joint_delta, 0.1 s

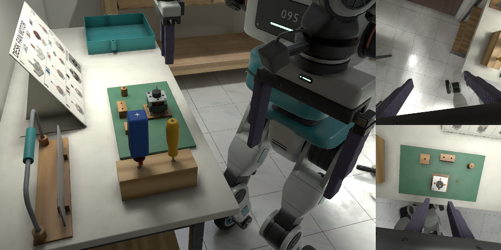R joints 127 71 -105 133 -68 97 -92, 307 -276 208, 0 0 -100, -45 -89 0, 44. L joints 130 39 -116 78 -61 97 -146, 505 270 302, 0 0 -100, 0 -100 0, 128. Torso joints 332. Base. Camera 875 441 652, -54 -59 -61, -75 66 3

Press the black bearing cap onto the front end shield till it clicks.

done
